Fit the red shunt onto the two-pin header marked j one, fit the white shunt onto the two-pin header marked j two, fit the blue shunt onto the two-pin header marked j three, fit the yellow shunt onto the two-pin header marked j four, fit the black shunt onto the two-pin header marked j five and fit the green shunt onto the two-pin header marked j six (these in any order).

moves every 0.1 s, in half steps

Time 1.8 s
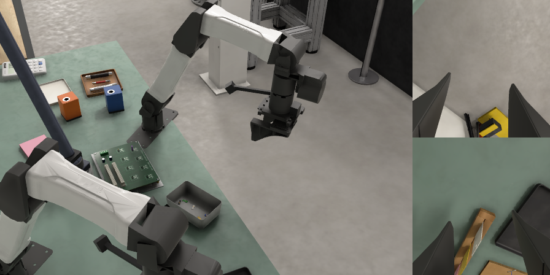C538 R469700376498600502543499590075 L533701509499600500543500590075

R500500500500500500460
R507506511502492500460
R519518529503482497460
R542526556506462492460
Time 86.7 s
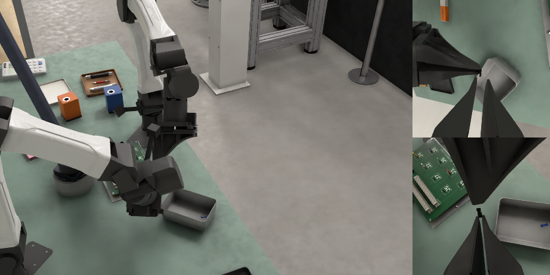C538 R467697465512574566599490493004 L467690467497575434508566574012

R487488515509494502500 L488504501501508494500
R487486515510492500500 L487506499503504493500
R489490513508490498500 L487506499503500497500
R492492508 L491504498502496500500
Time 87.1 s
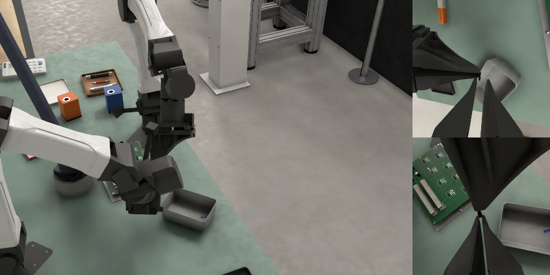C538 R466695467510571569599490496004 L465690467498576434511565575012

L494504499502496500500
L496504499
hold
hold
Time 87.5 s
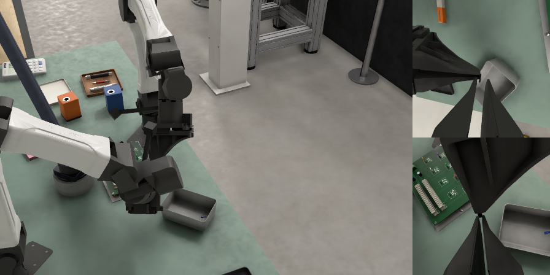C538 R465695467510571569599490497004 L464691467499576435510565575012

R495498505 L496504501502500498500
R495500507500498502500 L494504499501502496500
hold
hold
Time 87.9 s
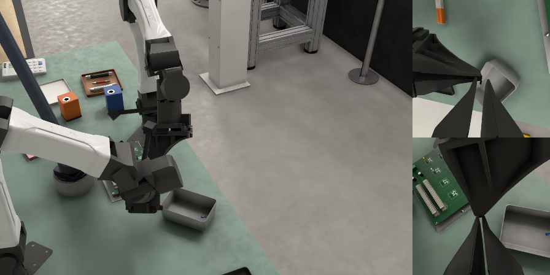C538 R465695468509571570599490498004 L464691466500576435511564576012

hold
R498500500 L500502500500500500497
R500500498500500500500 L500500500
L500500500500500500497
hold
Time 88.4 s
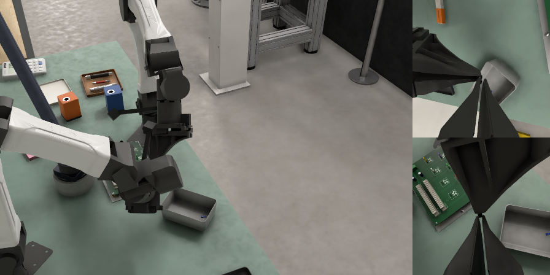C538 R465695467509571569599490497004 L464691466500576435511564576005

L498500500500500500497
hold
hold
hold
R500500500500500500510
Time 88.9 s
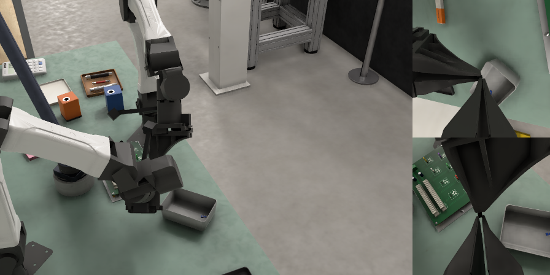C538 R465695467509571569599490497004 L464691466500576435511564576001

R500500500500500500506 L500500500500500500506
hold
hold
hold
hold
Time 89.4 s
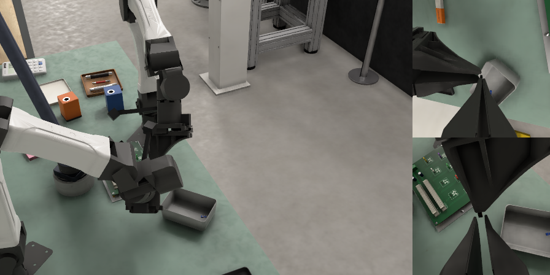C538 R465695467509571569599490497010 L464691466500576435511564576001

R500484492502500498500 L500486508
R501470479 L498476519502504498500
R507460468503504495500 L482488527512518491500
R515456460503508493500 L466512530525536482500
